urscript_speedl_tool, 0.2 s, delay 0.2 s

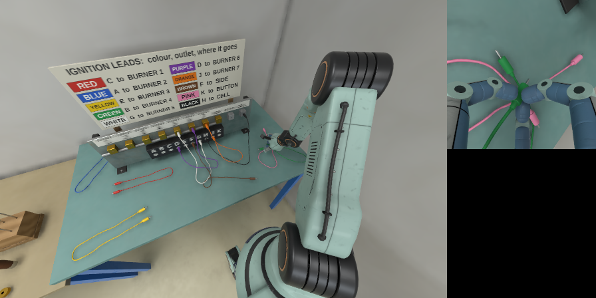R 265 675 567, -16 84 52, 70 -27 66, 8, tips 0 -13 132, 8 4 129, -11 8 132. Base. Camera 1547, 0 78 62, 100 0 0

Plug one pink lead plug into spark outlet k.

speedl(in_tool([-0.129, -0.057, -0.110, 0.26, 0.13, -0.77]), a=5)
rq_move(255)
set_thumb([0.000, 0.000, 0.000])
set_index([0.000, 0.000, 0.000])
set_middle([0.000, 0.000, 0.000])
set_base([0.000, 0.000, 0.00])
